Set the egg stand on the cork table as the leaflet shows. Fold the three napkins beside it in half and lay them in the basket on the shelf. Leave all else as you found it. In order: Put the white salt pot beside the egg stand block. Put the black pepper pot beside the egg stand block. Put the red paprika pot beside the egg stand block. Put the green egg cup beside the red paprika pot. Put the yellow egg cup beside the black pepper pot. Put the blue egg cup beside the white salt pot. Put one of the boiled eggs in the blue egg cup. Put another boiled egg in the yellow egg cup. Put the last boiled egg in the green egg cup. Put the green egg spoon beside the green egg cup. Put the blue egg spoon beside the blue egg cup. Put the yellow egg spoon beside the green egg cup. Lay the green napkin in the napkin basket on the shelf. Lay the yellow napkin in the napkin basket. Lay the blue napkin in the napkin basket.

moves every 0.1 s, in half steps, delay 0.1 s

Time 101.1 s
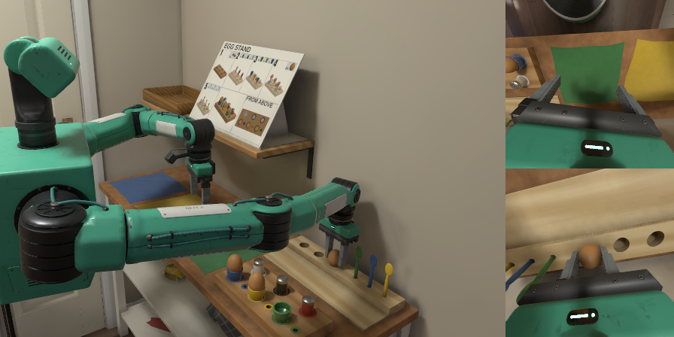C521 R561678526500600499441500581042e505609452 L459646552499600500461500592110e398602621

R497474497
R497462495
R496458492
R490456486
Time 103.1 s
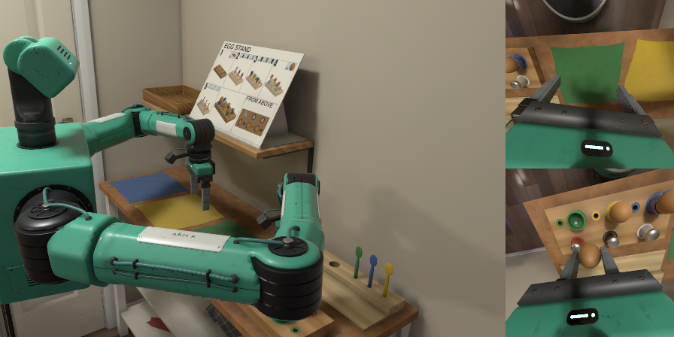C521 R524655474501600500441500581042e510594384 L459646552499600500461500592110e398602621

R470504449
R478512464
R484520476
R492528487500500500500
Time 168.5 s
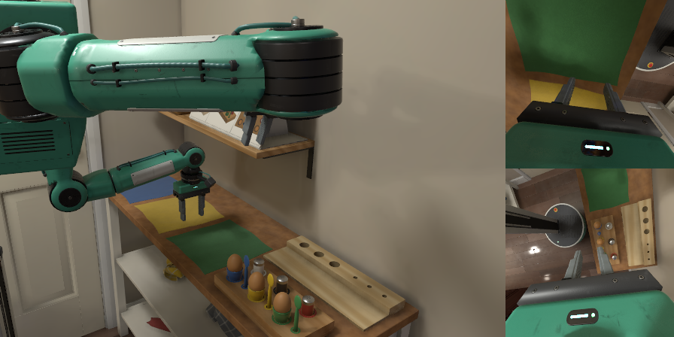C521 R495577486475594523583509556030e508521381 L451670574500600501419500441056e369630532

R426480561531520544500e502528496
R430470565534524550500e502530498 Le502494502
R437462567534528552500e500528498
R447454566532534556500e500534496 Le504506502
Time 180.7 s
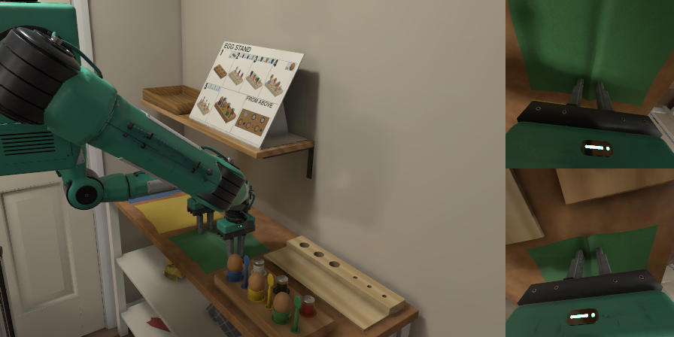C521 R487687543500600500420500440025e478590459 L461687579500600500420500440025e379629535

hold
hold
R500500497501502501494 L497502497500500500493
hold
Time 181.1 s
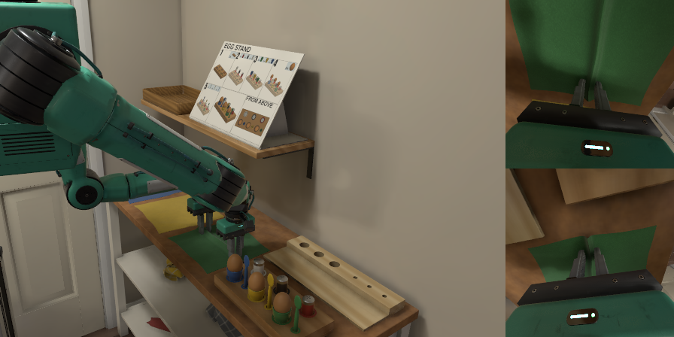C521 R487687543501600500420500440018e478590459 L461687579500600500420500440019e379629535

R500500497500500500500
R500500497500500500496 L499502499500500500496
R500500497500500500500
R499500499500500500495 L499502499500500500495
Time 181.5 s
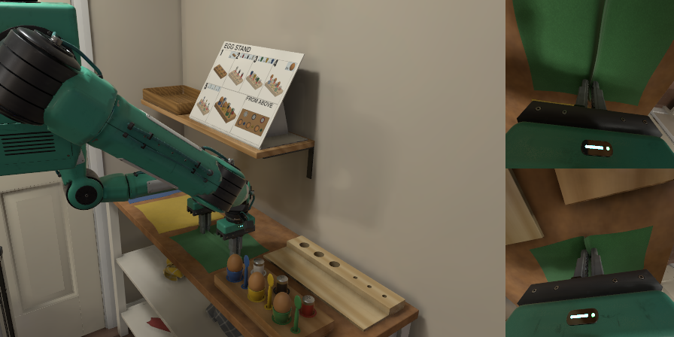C521 R487687543500600500419500441007e479591459 L461687579500600500420500440008e379629535

hold
hold
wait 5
R497490497501500499500 L497492497
R496480496 L496482496503500500500
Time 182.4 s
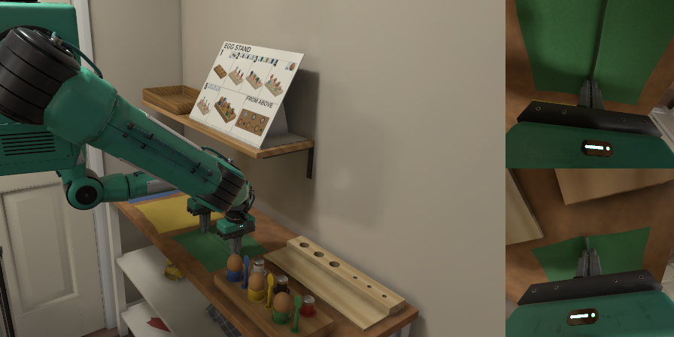C521 R487687543500600500419500441002e478591459 L461687579500600500420500440002e379629535

R496474496503500497500 L496476493504500498500
R496472493503500497500 L494472492503500497500e490500502
R496472493501498496500 L493472493503500497500
R494470495501498496500 L494472497503502497500
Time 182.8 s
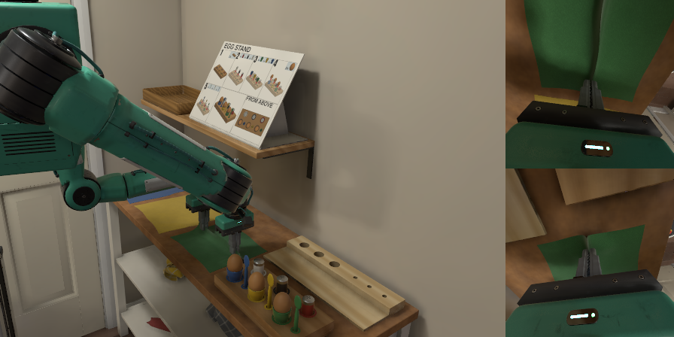C521 R486682542502600502419502441002e482589455 L460682578502600502420502440002e377630534

R493466496504500496500 L496466496503502494500
R491460495507500493500 L493460493505500491500
R491456492505500491500 L491458492508498491500
R491456492505500491500e523480484 L491456492507500493500
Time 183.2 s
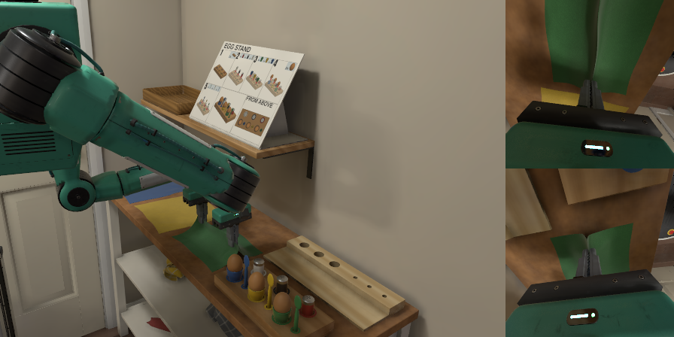C521 R485675541506600505420508441002e487587451 L459675577506600504419507441002e373630532

R493456493507500493500 L493456493507500493500
R493456493507500493500 L494458495505500491500
R493456493505500491500 L494456492505500491500
R491456495505500491500 L491456492507500493500
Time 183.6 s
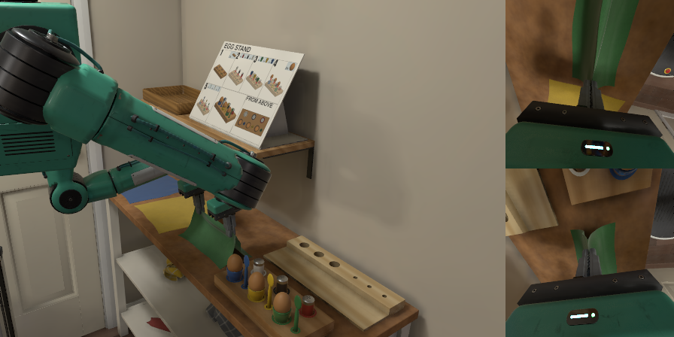C521 R483666540512599509421516441002e492583447 L458666576512599510420516441002e369631530

R491456495505500491500 L491456492508500491500e486500498
R493456493507500490500 L493456493507500490500e486500500
R494454495508500491500 L494454495507500490500
R494450495508500491500 L496450496507500490500
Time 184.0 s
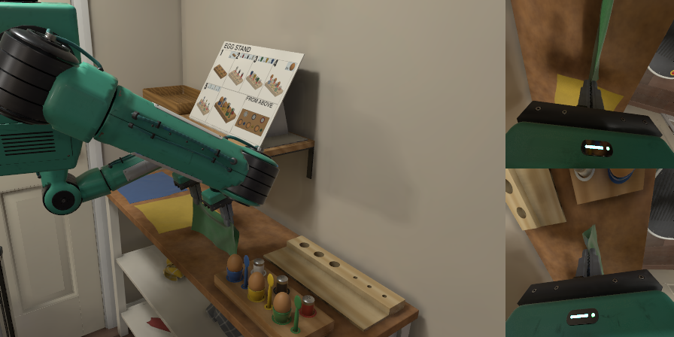C521 R482656539520597514422524442002e495579444 L456656575519597515422524442002e365631528

R496442496508500488500 L497442494509500487500
R496436496509500484500e518470495 L497436494511500485500
R496432496511500483500 L496434496511500485500
R497432497511500485500 L497432497511500485500
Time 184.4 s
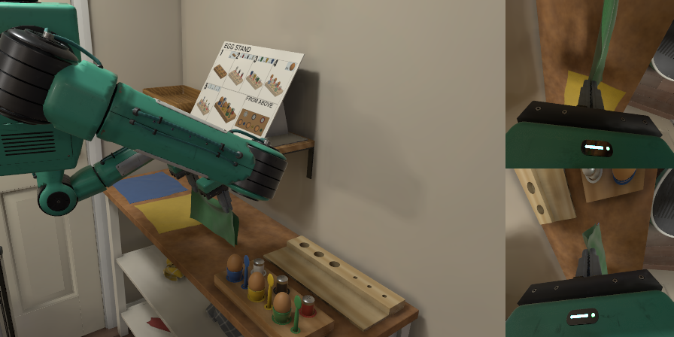C521 R481644538528594521425535444002e499575441 L455644574528594521425535444002e363631527

R497432497511500485500 L500432497512500484500e497498506
R497432497511500485500 L500432497512500484500
R497432497511500485500 L497432497511500485500
R497432497511500485500 L496432496511500485500
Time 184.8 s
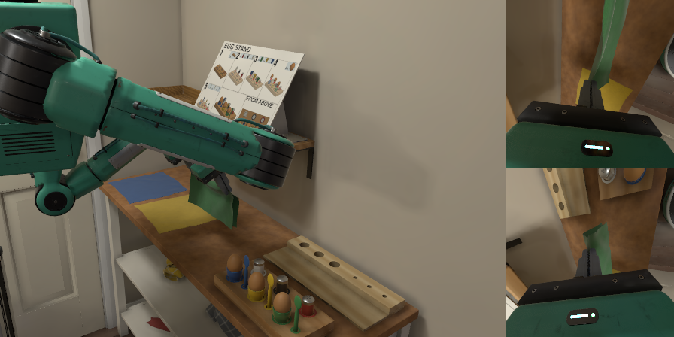C521 R480629538539588529430548448002e502569440 L455629574539588529430548448002e362631527

R497440497511500485500 L497438497512500487500
R497450497509500487500 L498448496510500490500e505500510
R497462497505500491500 L500462497505500491500
R497474497503500494500 L499474499504500493500
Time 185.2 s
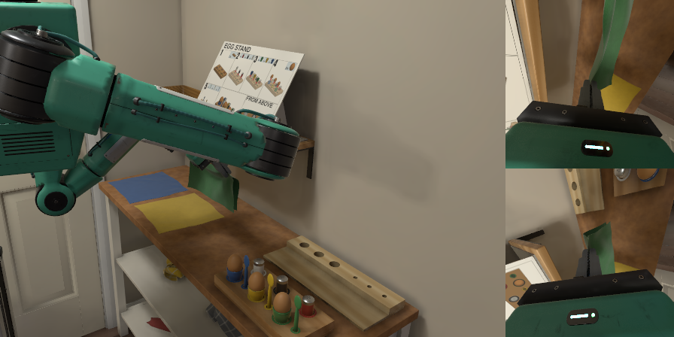C521 R480616538547581536435559452002e504564440 L455616574547581535435559452002e363631527

R499486499 L499486499
R499494499
L499498499
hold
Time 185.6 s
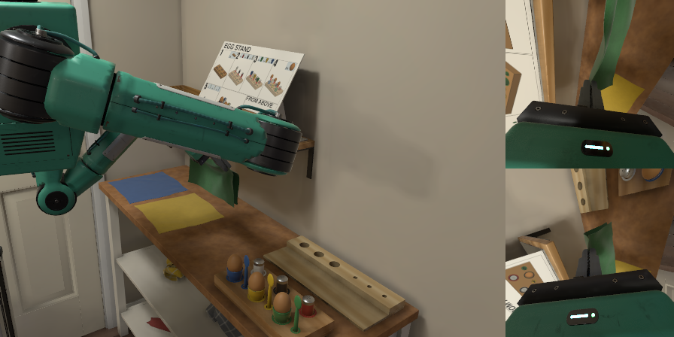C521 R480612538549579537437561453002e504562440 L455612574549579537437562453002e363631528

hold
hold
B500503504
B500512513
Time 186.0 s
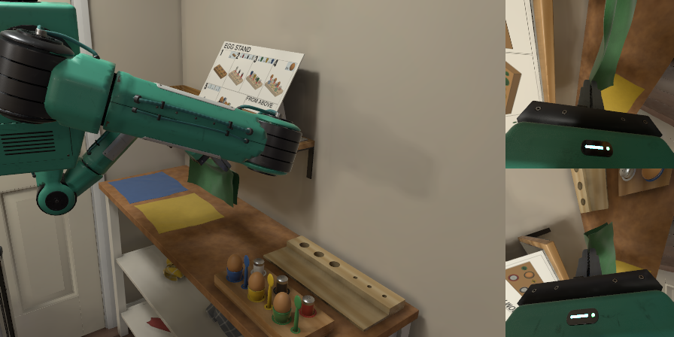C521 R480612538549579537437561453002e504562440 L455612574549579537437562453002e363631528

B500524525
B500536537
B499546548
B498553557
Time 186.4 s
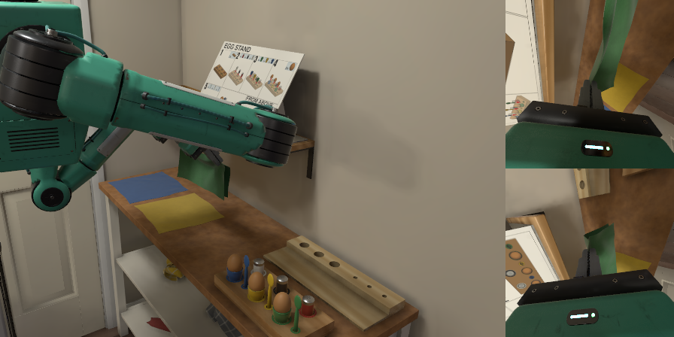C521 R471612553546579541440561449002e502562459 L443612587546579541440562449002e354631536

L494498500 B497559564
B497563567
B497564567
B497562567
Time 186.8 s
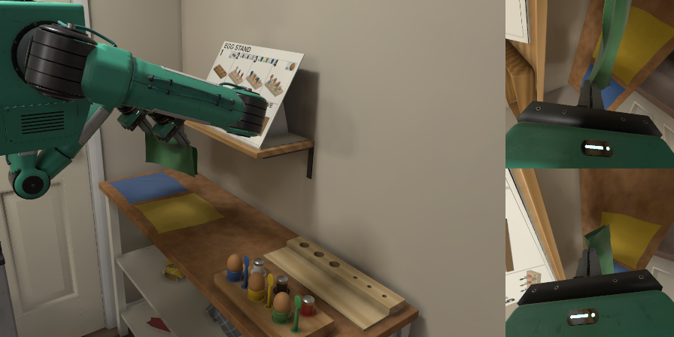C521 R440612593538579548451561438002e488562505 L406613621538579548451561438002e329631553

B498559564
R500496496502500499500 B499553557
B499544547
B499534537
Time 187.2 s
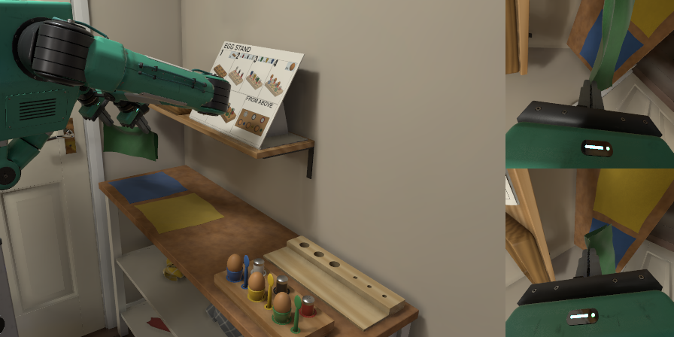C521 R401612627529579554464562430002e466562550 L362613648529579554464561430002e300631566

B500523525
B500512512
hold
hold
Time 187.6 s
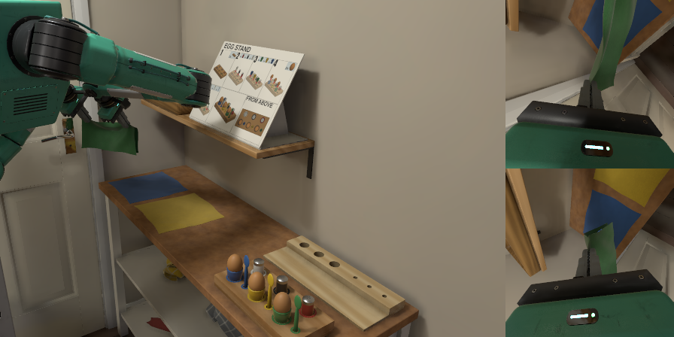C521 R383612638524579557470562427002e454562566 L342613656524579557469562427002e288631570

hold
hold
hold
hold
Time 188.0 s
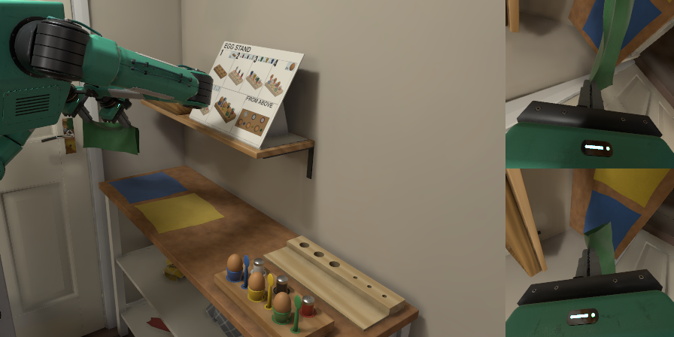C521 R384612638524579557470562427002e454562567 L343612656524579557469562427002e288631570

hold
hold
hold
hold
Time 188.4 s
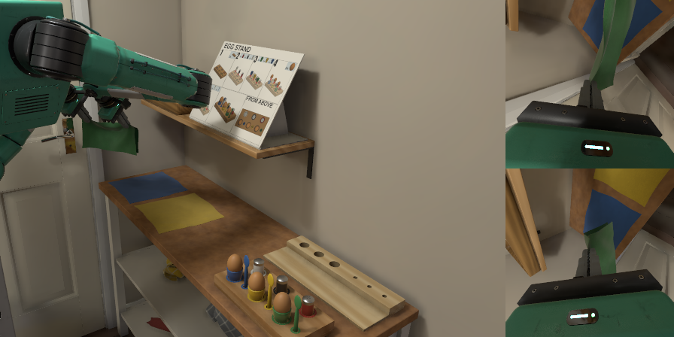C521 R383612638524579557470562427002e454562567 L343613656524579557469562427002e287631570

hold
hold
hold
hold
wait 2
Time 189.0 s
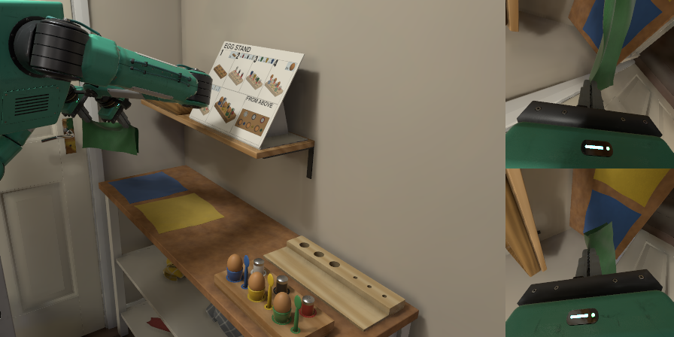C521 R383612638524579557470562427002e454562567 L343612656524579557469562427002e288631570

R504490499502502499500 L505490503502502499500
R507480502502506499500 L513480509502506499500
R511472503501510498500 L523472514501510498500
R516464506503512497500 L529464521503512497500
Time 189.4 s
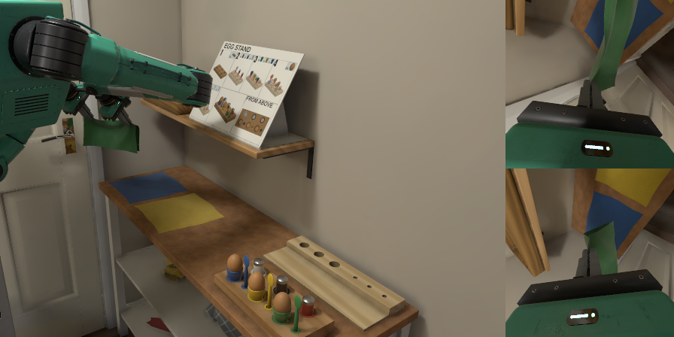C521 R385609639526578557468563429002e454562567 L345610658526578557467562429002e289631572

R521456506503516497500 L535454525503516497500
R525448507505518496500 L542448529505518496500
R526444509505520496500 L545442533505520494500e535486577
R528442509505520494500 L545442533505520494500
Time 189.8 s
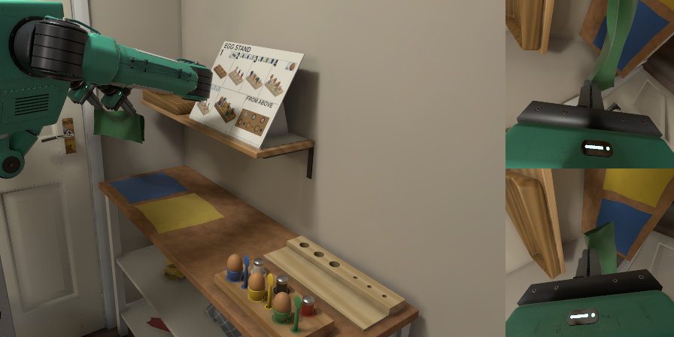C521 R390600641535575556461566435002e454558569 L354600664535576555461565435002e296629585

R528442509505520494500 L545440533507520496500
R528442509505522496500 L547440532507520496500
R527442507505522496500 L546440530505520494500
R527442507507520496500e499462511 L546440530505520494500
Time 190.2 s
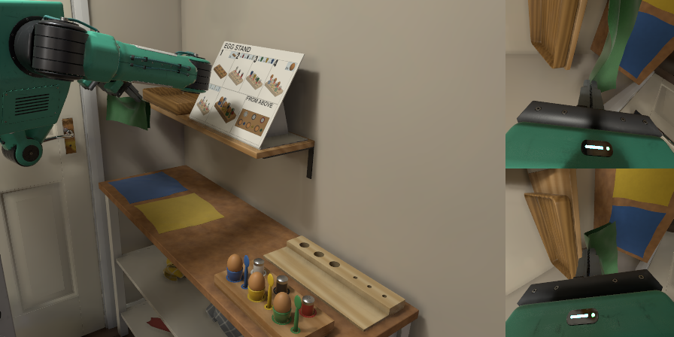C521 R396587644546572552453569445002e453553571 L364587672545572552453569445002e304625601

R528444509507520494500e498438515 L547440532505520494500
R528444511505520494500e498422515 L547442532507520496500
R529448512503520497500e499414511 L547446532507520496500
R531452514504518499500 L547450532505518496500
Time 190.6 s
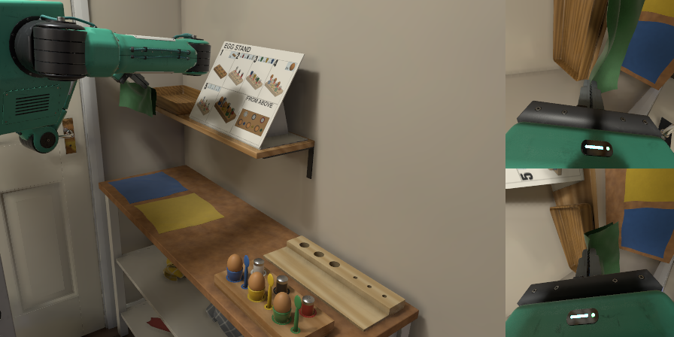C521 R402575646556568547448573455002e452540574 L374575680555569547448573455002e313617614

R537456518502510501500 L546458530500510500500
R542462523499504504500e514416485 L546464528497504503500
R545464526497500505500 L546466530497500505500
R546466528495500506500 L544468531497500505500
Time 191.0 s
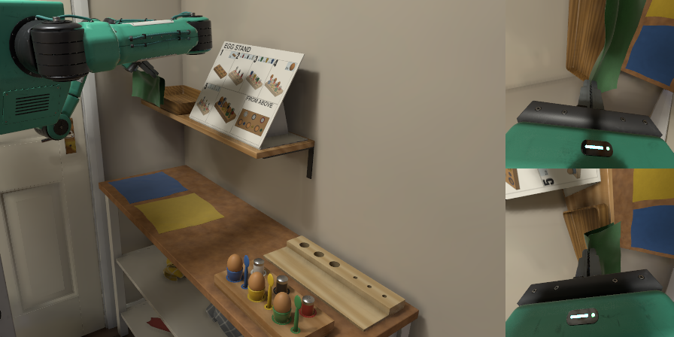C521 R411566652559568543445573460002e453525574 L385567688558569543444572458002e321608625

R546474530496500507500 L546474530497500505500
R549476532498500507500 L547478532495500506500
R547482532497498505500 L547482532495500506500
R546486530495498506500 L544486531497500505500
